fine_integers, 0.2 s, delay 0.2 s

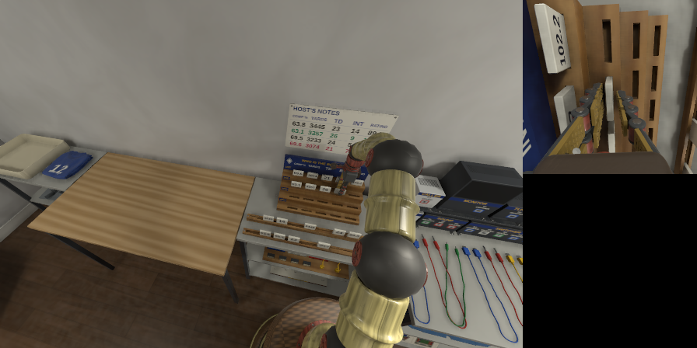R 683 -290 135, 2 -1 -100, -96 30 -2, 20. Base. Camera 59 181 992, 67 -5 -74, -8 -100 0
68324,-28959,13455,-18578,25194,-295,1991,0,0,0

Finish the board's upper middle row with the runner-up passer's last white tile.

67140,-28460,19218,-18573,25185,-293,1992,-1,-1,0
